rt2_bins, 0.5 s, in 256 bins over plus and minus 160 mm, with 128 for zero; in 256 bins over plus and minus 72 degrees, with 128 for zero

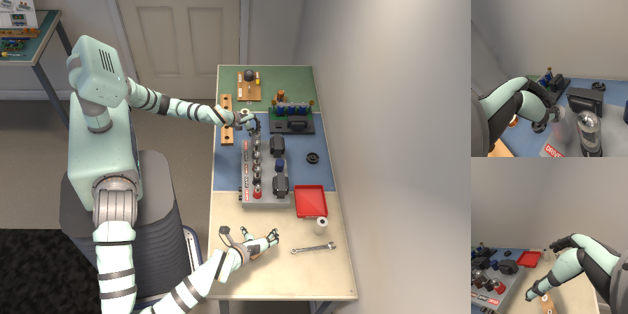R 411 -309 267, 28 77 -57, 94 -34 0, 81, tips 13 -10 103, 18 89 104, 3 90 105. L 550 174 153, 43 -28 -86, -76 -63 -17, 8, tips 14 -31 103, 18 -50 104, 3 -53 104. Base. Camera 222 -741 1262, 15 58 -80, 97 -25 0

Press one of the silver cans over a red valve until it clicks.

0 128 128 128 128 128 128 0 128 128 128 128 128 128 128 128 128 128 128 114 129 128 128 198 127 142 133 129 119 131 128 124 130 128 128 128
